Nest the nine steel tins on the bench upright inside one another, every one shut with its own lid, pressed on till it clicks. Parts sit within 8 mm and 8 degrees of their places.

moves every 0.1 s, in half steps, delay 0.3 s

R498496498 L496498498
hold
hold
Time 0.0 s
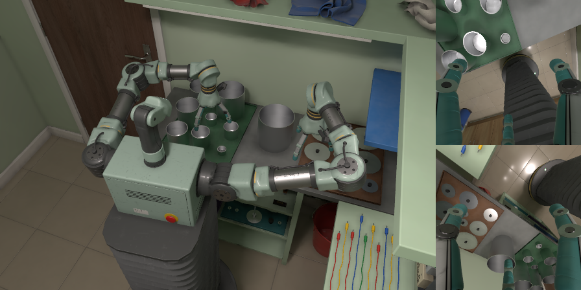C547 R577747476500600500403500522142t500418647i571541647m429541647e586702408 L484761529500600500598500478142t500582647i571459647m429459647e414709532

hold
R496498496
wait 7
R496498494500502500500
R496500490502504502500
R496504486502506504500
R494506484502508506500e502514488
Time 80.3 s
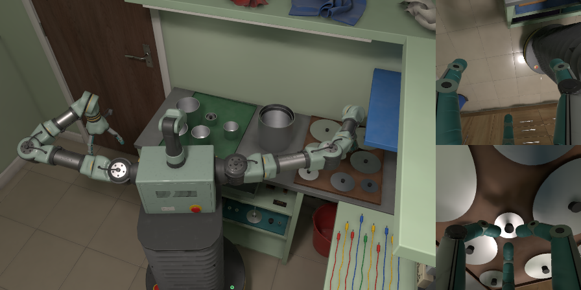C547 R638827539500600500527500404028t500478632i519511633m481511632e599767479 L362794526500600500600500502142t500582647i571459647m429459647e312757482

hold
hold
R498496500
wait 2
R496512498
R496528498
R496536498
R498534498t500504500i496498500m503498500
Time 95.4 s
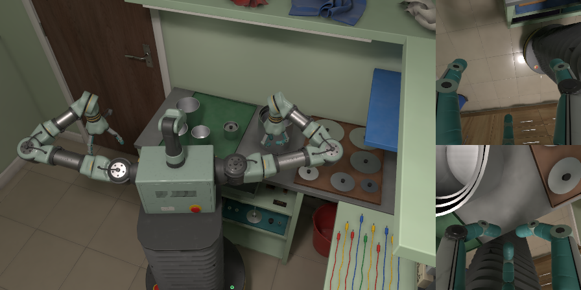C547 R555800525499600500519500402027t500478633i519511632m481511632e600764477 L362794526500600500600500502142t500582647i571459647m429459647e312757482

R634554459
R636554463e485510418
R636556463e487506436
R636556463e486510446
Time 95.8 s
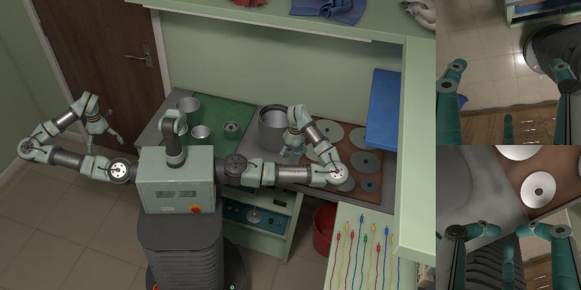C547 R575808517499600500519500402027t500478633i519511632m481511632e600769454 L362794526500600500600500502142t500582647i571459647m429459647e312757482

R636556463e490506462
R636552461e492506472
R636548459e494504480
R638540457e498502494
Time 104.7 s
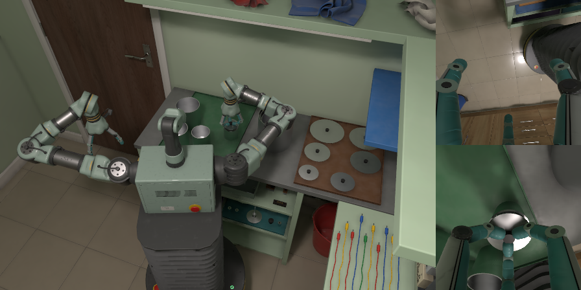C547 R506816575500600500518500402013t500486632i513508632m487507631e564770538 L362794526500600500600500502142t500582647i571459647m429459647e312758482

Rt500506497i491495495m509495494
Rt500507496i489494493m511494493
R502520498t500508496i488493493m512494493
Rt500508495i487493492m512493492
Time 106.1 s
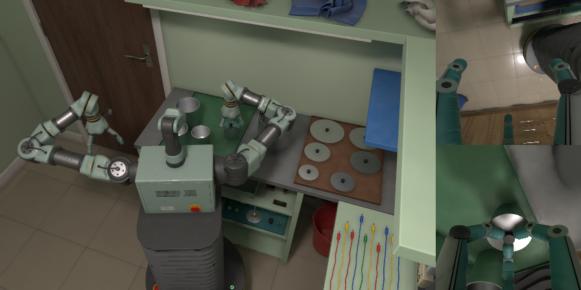C547 R506819575500600500518500402018t500484631i515509631m485508631e564772537 L362794526500600500600500502142t500582647i571459647m429459647e312758482

Rt500508496m510494493
Rt500506497i492496495m508495495
Ri492495494m508495494
R500498498t500506496i491495493m509494493
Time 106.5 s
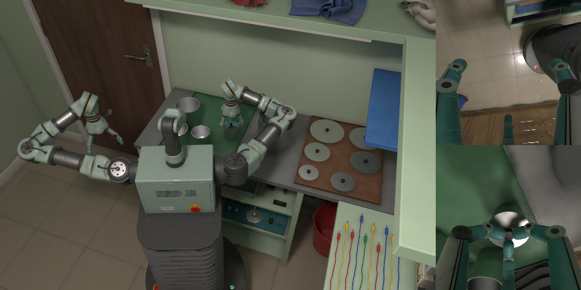C547 R506817575500600500518500402013t500486631i513508631m488507631e564771537 L362794526500600500600500502142t500582647i571459647m429459647e312758482

Rt500507496i490494493m510494493
hold
Rt500508495i489494492m511493492
hold
R502500496
R504500496
hold
Rt500508494i488493491m512493491
Rt500510493i487492489m513492489
Rt500511492i485491487m515491487
Rt500512492i484491487m516490487
R502496498
R504488496
R504476496
R502462494t500508494i488493490m512493490
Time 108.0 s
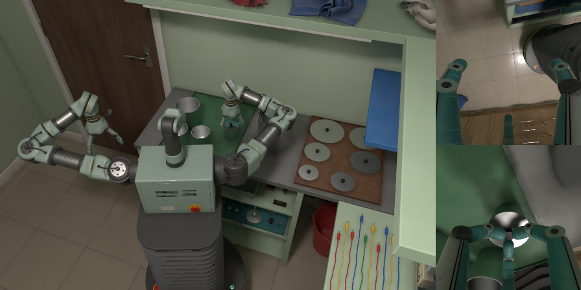C547 R506817575500600501519500402013t500486631i513508631m488507631e565771537 L361794526500600500600500502142t500582647i571459647m429459647e312758482

R498444490t500508495i489494492m511493492
R494426482
R490416470t500509494i488493490m513492490
R484414456t500511492i486492488m514491488
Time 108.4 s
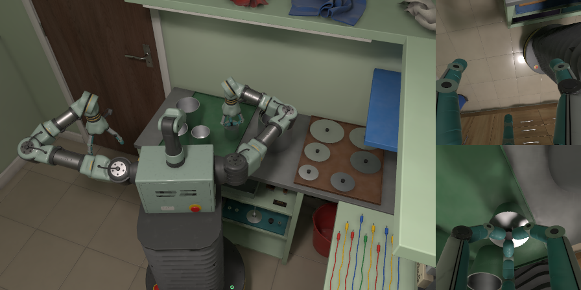C547 R507814574500600500518500402013t500486631i513508631m488507631e565770537 L362794526500600500600500502142t500582647i571459647m429459647e312758482

R482426448t500512491i484491486m516490486
R480444446e494476502
R486464456e494494504
R492480470e498500502
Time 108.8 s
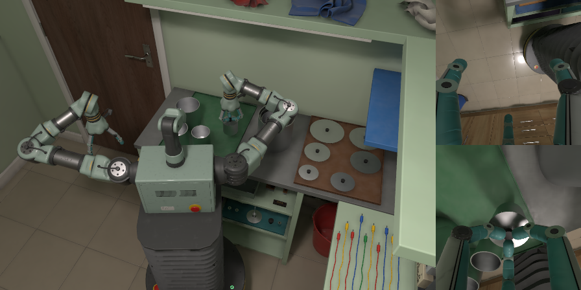C547 R505802570500600501518501402013t500486631i513508631m488507631e565762537 L362794526500600500600500502142t500582647i571459647m429459647e312758482

hold
hold
hold
hold
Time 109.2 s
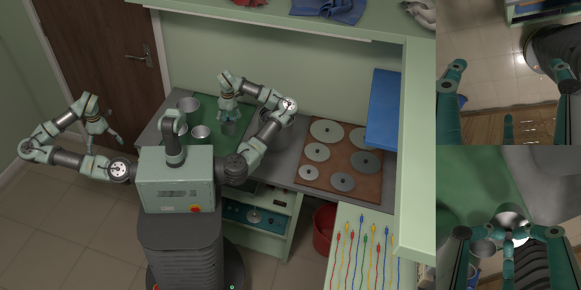C547 R502797563500600501519501402013t500486631i513508631m488507631e564759537 L362794526500600500600500502142t500582647i571459647m429459647e312758482

R500492498 L502492498e500488500
R500480498e498482502 L502480498e502476500
R500462498e498466502 L502462498e502462502
R502450498e498454502 L502450498e502454504
R502448498e498452502 L502448498e500450504
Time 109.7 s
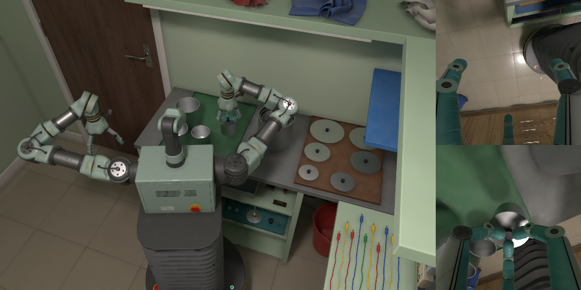C547 R502796563500600500518500402013t500486631i513508631m488507631e564759537 L362793526500600500600500502142t500582647i571459647m429459647e312758482

R502460498e500464502 L500462498e500460502
Re502480500
hold
hold
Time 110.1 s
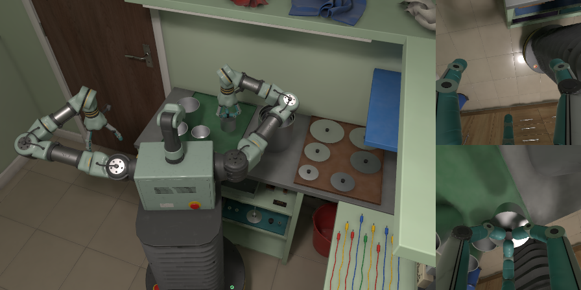C547 R502789563500600500518500402013t500486631i513508631m488507631e564753537 L362786526500600500600500502142t500582647i571459647m429459647e312751482

L502496498
hold
hold
B501501500
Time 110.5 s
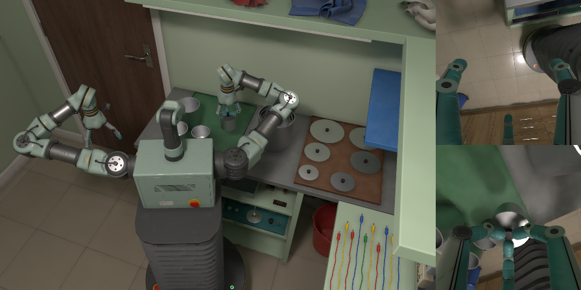C547 R502788563500600500518500402013t500486631i513508631m488507631e564751537 L361785526500600500600500502142t500582647i571459647m429459647e312749482

B504510500
B509524500
B514539500
B518549500
B519553500
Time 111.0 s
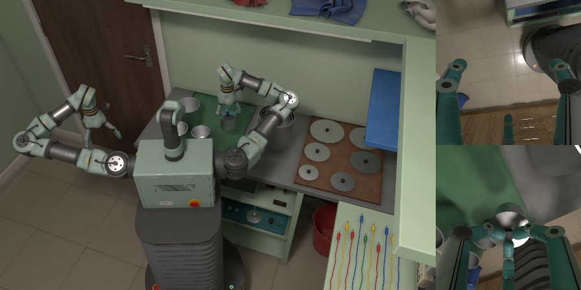C547 R502788564500600501518501402013t500486631i513508631m488507631e563750538 L361784526499600500600501502142t500582647i571459647m429459647e311749482

B518550500
B514539500
B508523500
hold
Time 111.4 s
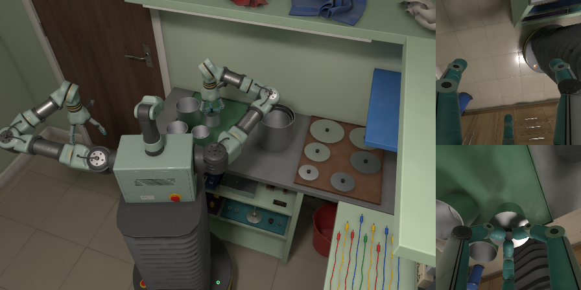C547 R480788571501600500519500402013t500486631i513508631m488507631e545750544 L339786534501600500600499502142t500582647i571459647m429459647e293749488

hold
R508498494500500502500
hold
R488496502
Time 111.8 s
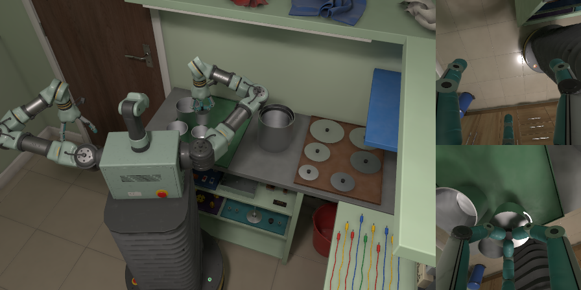C547 R473788574500600500518500402013t500486631i513508631m488507631e535751547 L332785536500600500600500502142t500582647i571459647m429459647e282748493

hold
hold
hold
hold
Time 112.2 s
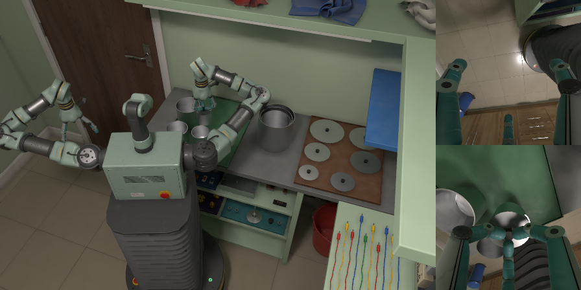C547 R473788573500600500519500402013t500486631i513508631m488507631e535751547 L332785536500600500600500502142t500582647i571459647m429459647e283748492

hold
hold
hold
R494502484
